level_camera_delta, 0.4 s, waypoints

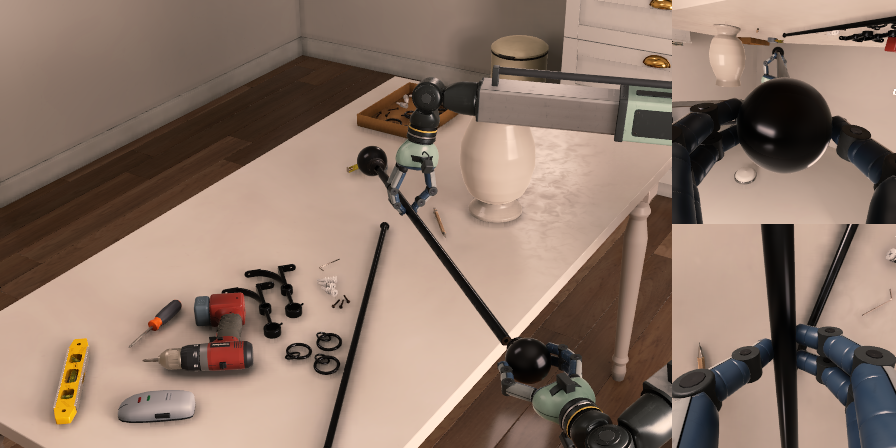R 110 1016 1843, -19 97 -12, -95 -21 -23, 12, tips 0 -15 145, 12 15 146, -12 15 146. L 263 972 1244, -28 9 95, -96 4 -29, 64, tips 0 42 145, 12 -39 147, -12 -39 147. Camera 1127, -2 50 87, 100 4 0

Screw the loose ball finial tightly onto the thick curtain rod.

R500498500500500500488t500528484i500477489m500477489 L499502505500500500485t500468491i500528494m500528494
